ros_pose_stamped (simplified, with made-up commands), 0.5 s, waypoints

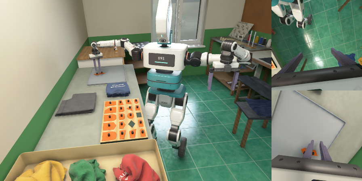R -30 -732 881, 1 1 -100, 77 -64 0, 27. L 320 430 1015, 0 0 -100, -35 94 0, 128. Base. Camera 1416 368 1529, -80 -38 -46, -40 91 -4
right_pose: {position: {x: -0.0299, y: -0.7320, z: 0.8811}, orientation: {x: -0.904, y: -0.426, z: -0.003, w: 0.001}}
right_gripper: {position: 0.0266}
left_pose: {position: {x: 0.3201, y: 0.4298, z: 1.0154}, orientation: {x: -0.180, y: 0.984, z: 0.000, w: 0.000}}
left_gripper: {position: 0.1280}
base: {forward: 0.0000, left: 0.0000, turn_left: 0.000}

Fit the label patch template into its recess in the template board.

right_pose: {position: {x: -0.1357, y: -0.7699, z: 0.8384}, orientation: {x: -0.907, y: -0.421, z: -0.001, w: -0.002}}
left_pose: {position: {x: 0.3199, y: 0.4296, z: 1.0154}, orientation: {x: -0.180, y: 0.984, z: 0.001, w: 0.000}}
